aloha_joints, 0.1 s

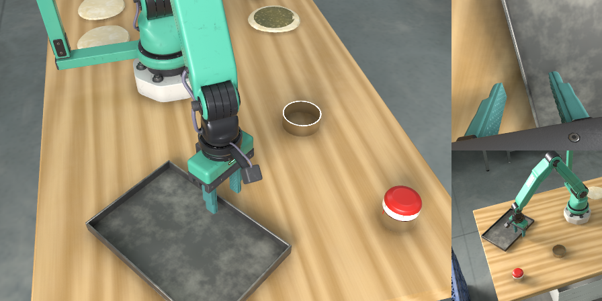R joints -6 27 116 37 -29, 408 40 914, 0 0 -100, 57 -82 0, 51. Camera 959 -53 1595, -69 13 -71, 22 98 -4
[-0.098, 0.480, 2.016, 0.648, -0.510, 0.46]

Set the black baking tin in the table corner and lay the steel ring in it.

[-0.098, 0.510, 2.022, 0.611, -0.510, 0.46]
